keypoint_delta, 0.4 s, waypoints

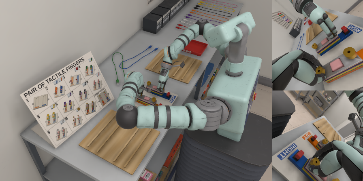R 159 931 1033, 1 100 1, -50 1 -87, 16, tips 12 25 104, 18 54 105, 3 53 105. L 33 931 983, -1 100 -1, -25 -2 -97, 15, tips 14 -26 104, 18 -55 105, 3 -54 105. Base. Camera 1847, 1 68 74, 100 -1 0

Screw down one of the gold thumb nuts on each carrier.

R499499498503501472498500526t503508498i499494499m500496499 L498499500494501526513500476t499492498i500506498m500504498 B500500500
